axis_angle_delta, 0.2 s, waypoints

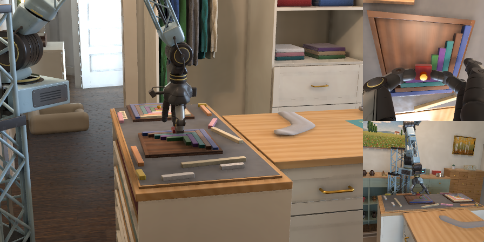R 448 -363 73, 7 9 -99, 66 75 12, 32, tips 0 -29 157, 30 104 172, 0 26 160, -30 103 172. Base. Camera -917 -1480 575, 75 60 -26, 63 -78 0

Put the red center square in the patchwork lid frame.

position: 0.1 0.2 -1.3; rotation: 0.01 0.01 1.00 0.5; gripper: 1.7; thumb: 0.0 0.3 -0.1; index: 0.0 0.0 0.0; middle: 0.0 -0.4 -0.1; ring: 0.0 0.0 0.0
base: 0.0 0.0 0.0
